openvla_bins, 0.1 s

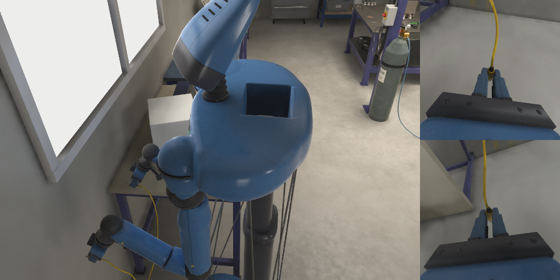R -351 200 1590, -45 66 60, -20 58 -79, 15. L -427 431 1272, -46 66 60, -19 58 -79, 15. Base. Camera 1269, -4 -81 -58

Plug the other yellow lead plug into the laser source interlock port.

128 128 128 128 128 128 1 128 128 128 128 128 128 0 104 127 128
